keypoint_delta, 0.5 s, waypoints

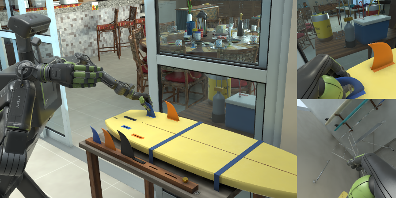R -193 274 1095, 90 13 42, 44 -11 -89, 96, tips 15 -12 123, 21 106 124, 4 106 125, -13 107 122, -28 104 102. L -27 762 1973, 45 84 -30, -74 16 -65, 0, tips 17 -39 123, 21 -53 126, 3 -50 124, -12 -47 121, -28 -50 110. Base. Camera 1630, -2 33 94, 100 5 0

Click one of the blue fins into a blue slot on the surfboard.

R502500502501500500501500500 L502496501501499501501499501t502476489i499515494m501505497r501503499l500500500 B500500500
